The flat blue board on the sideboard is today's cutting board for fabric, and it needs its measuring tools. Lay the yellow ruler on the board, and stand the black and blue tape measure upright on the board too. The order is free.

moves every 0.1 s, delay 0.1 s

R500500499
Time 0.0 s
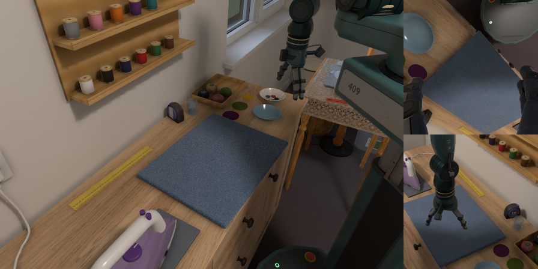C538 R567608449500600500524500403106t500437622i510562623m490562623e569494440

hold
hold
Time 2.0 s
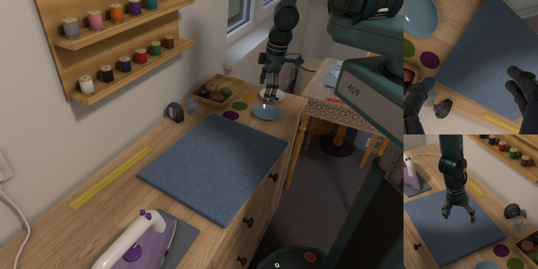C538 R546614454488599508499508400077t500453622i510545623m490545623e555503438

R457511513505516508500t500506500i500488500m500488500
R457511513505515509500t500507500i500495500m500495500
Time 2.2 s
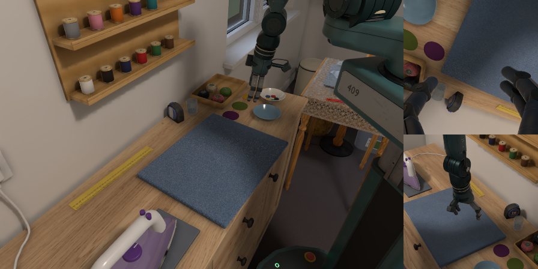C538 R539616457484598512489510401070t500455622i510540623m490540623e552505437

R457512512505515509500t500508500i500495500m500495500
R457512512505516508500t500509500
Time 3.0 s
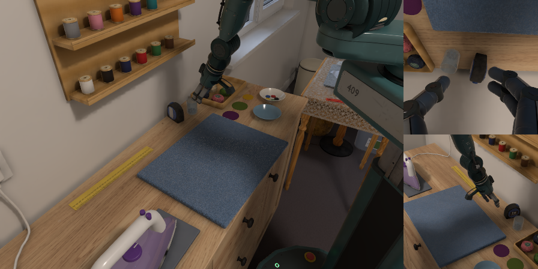C538 R496629469472589537439513422038t500472622i510525623m490525623e529532421

R462512512504512507500e492552474
R472511513503508504500e495545488
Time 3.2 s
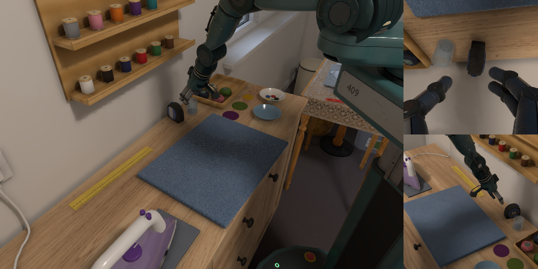C538 R487632471471586541431511429045t500469622i510529623m490529623e527543416

R483510512502504502500e499531499
R493506508
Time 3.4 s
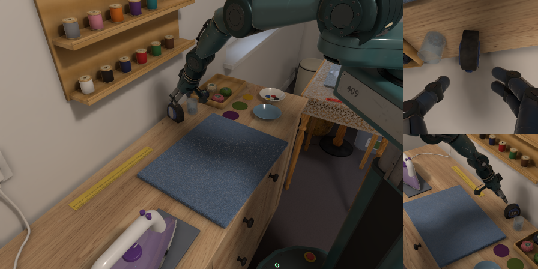C538 R482633473471585544427510432048t500468622i510530623m490530623e527548415

hold
hold
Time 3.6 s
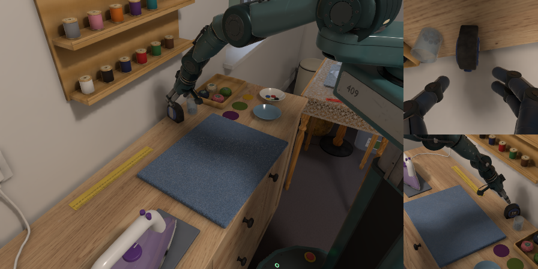C538 R480635476471585545426510433048t500468622i510531623m490531623e527552416

hold
hold
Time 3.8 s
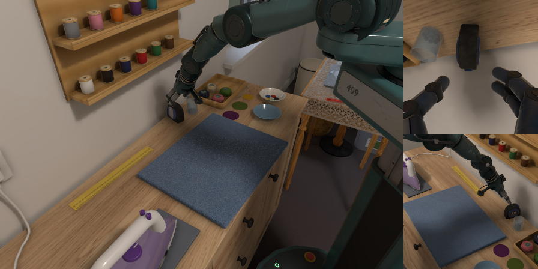C538 R480635475471584545427510433048t500468622i510531623m490531623e527552416

hold
R503499500
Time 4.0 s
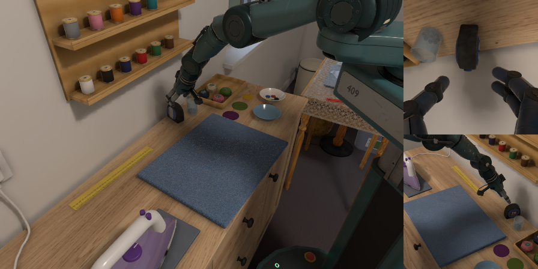C538 R480635475471584545427510433048t500468622i510531623m490531623e527552416

hold
R502498499
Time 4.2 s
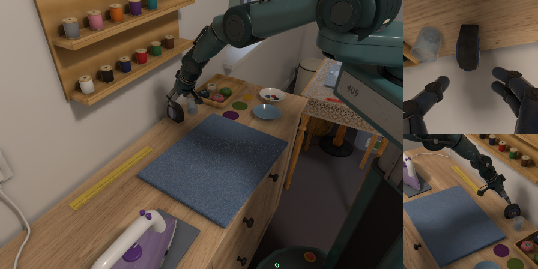C538 R480635475471584545427510433048t500468622i510531623m490531623e527552416

hold
hold
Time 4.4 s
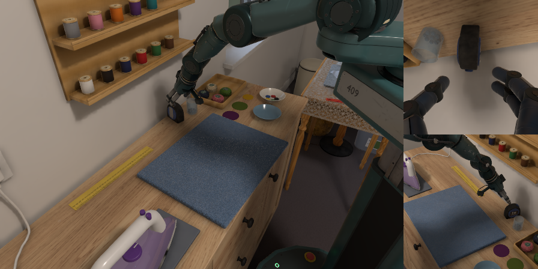C538 R480635475471584545427510433048t500468622i510531623m490531623e527551416

hold
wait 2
Re499500500
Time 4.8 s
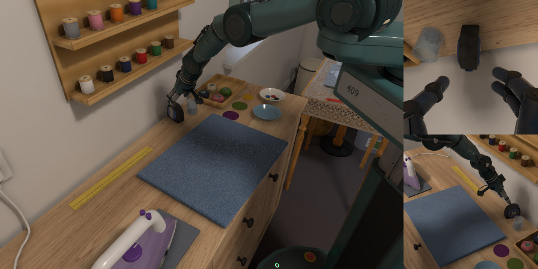C538 R480635475471584545427510433048t500468622i510531623m490531623e527551416

hold
R501498499e499498499
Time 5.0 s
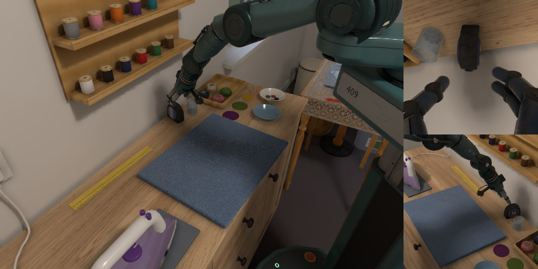C538 R480635475471584545427510433048t500468622i510531623m490531623e527551416

Re499498499
Re498499500
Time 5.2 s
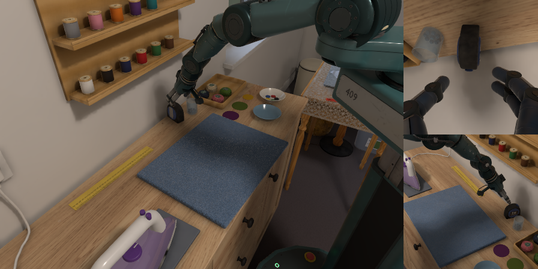C538 R480635475471584545427510433048t500468622i510531623m490531623e527551416

Re499499500
Re499500499
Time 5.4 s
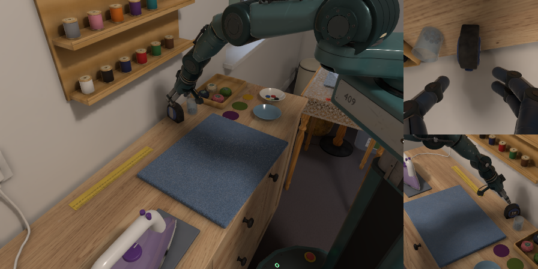C538 R480635475471584545427510433048t500468622i510531623m490531623e526551416

Re499500499
Re499500499
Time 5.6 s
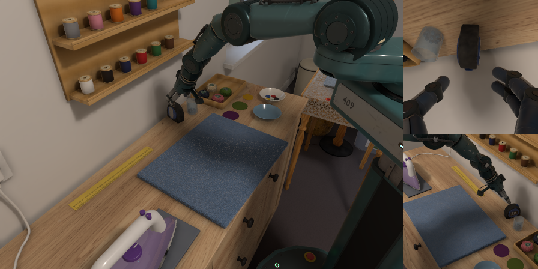C538 R480635475471584545427510433048t500468622i510531623m490531623e526551416

Re499499500
Re499500500
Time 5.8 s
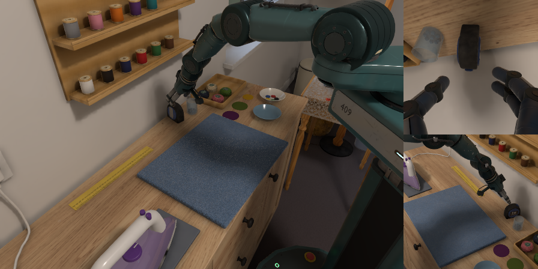C538 R480635475471584545427510433048t500468622i510531623m490531623e526550415

Re499501500
Re499501498
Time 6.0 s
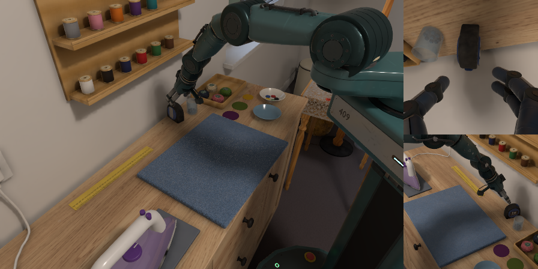C538 R480635475471584545427510433048t500468622i510531623m490531623e526550415

Re501502499
R501498499e501502498
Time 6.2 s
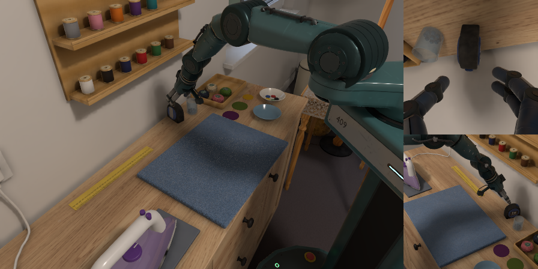C538 R480635475471584545427510433048t500468622i510531623m490531623e526551415

Re501503498
Re501504498
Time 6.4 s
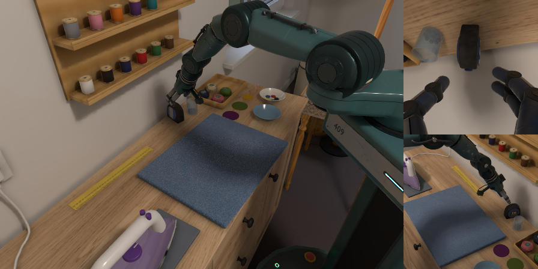C538 R480635475471584545427510433048t500468622i510531623m490531623e526552414

Re501504498
Re501504498
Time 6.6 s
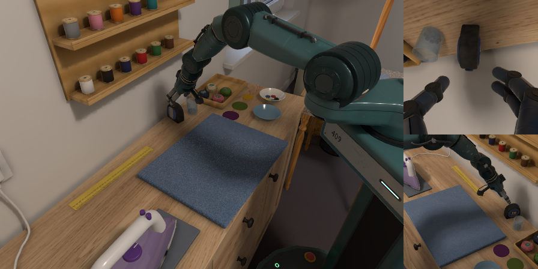C538 R480635475471584545427510433048t500468622i510531623m490531623e526552414

Re502503498
Re502505498
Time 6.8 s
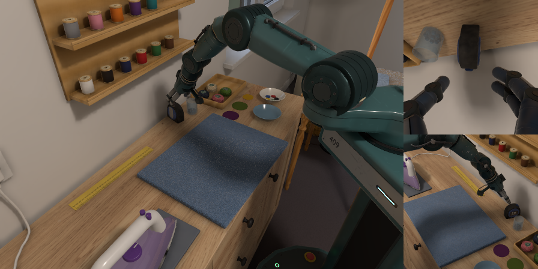C538 R480635475471584545427510433048t500468622i510531623m490531623e527553414

Re502506497
Re502506497
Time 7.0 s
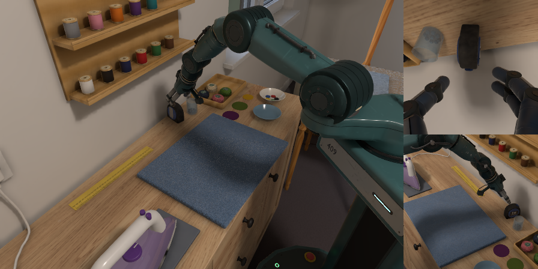C538 R480635475471584545427510433048t500468622i510531623m490531623e527554413

Re502506497
Re502506498
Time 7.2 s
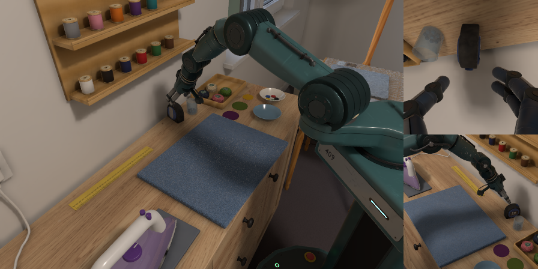C538 R480635475471584545427510433048t500468622i510531623m490531623e528555412

Re502507497
Re502507497
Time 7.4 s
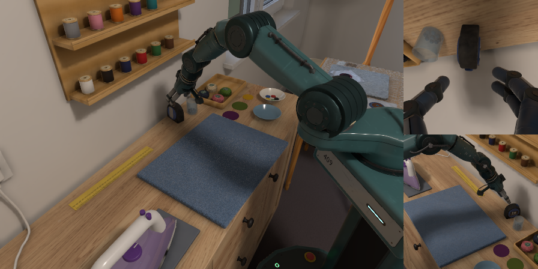C538 R480635475471584545427510433048t500468622i510531623m490531623e528556412

Re502507498
Re503508497
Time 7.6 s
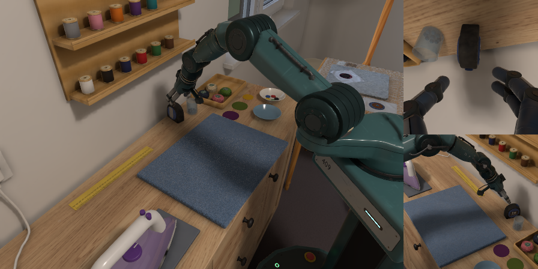C538 R480635475471584545427510433048t500468622i510531623m490531623e529558411

Re503510497
Re503511496
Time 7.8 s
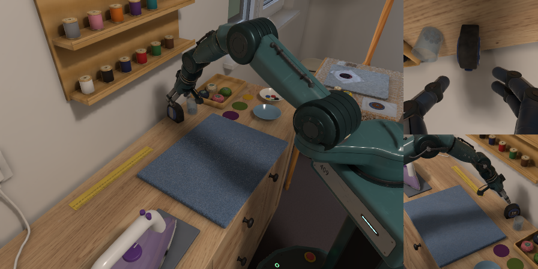C538 R480635475471584545427510433048t500468622i510531623m490531623e529559410

Re503510497
Re503510497
